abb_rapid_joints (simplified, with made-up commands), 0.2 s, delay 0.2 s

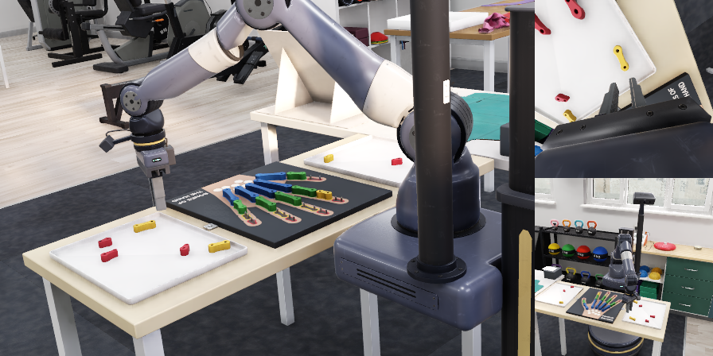R joints -29 55 60 0 65 -42, 561 275 859, -1 -1 -100, 94 -33 0, 22. Torso joints 470. Base. Camera -728 968 1375, 75 -57 -32, -63 -77 -10
MoveAbsJ [-28.7,55.4,60.3,-0.1,64.7,-41.8], v10, fine, tool0;
g_MoveTo 22.2;
Set_torso [470.2];
Set_base [0.0,0.0,0.0];

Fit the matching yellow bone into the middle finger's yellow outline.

MoveAbsJ [-30.4,61.6,51.6,0.2,66.9,-46.9], v200, fine, tool0;
Set_base [0.2,-0.2,0.0];
